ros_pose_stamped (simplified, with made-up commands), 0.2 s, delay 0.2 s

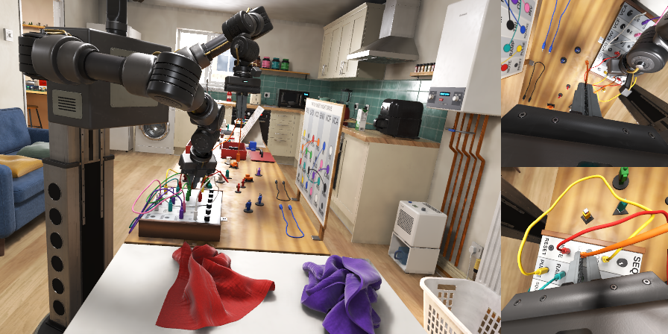R 310 77 873, -39 32 -86, 64 77 0, 9. L 426 164 1116, 6 -7 -100, -77 -64 0, 3. Base. Camera 908 -865 1215, -37 90 -23, 91 40 10
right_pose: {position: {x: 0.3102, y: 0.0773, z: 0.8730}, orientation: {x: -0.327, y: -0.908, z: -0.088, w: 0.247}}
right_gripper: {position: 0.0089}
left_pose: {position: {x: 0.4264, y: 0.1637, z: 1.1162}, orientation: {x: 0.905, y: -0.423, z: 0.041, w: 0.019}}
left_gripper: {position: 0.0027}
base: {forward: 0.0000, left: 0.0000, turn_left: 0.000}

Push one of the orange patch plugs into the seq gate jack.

right_pose: {position: {x: 0.3103, y: 0.0774, z: 0.8573}, orientation: {x: -0.328, y: -0.908, z: -0.088, w: 0.246}}
right_gripper: {position: 0.0000}
left_pose: {position: {x: 0.4265, y: 0.1639, z: 1.1161}, orientation: {x: 0.905, y: -0.423, z: 0.042, w: 0.020}}
left_gripper: {position: 0.0002}
base: {forward: 0.0001, left: 0.0000, turn_left: 0.000}
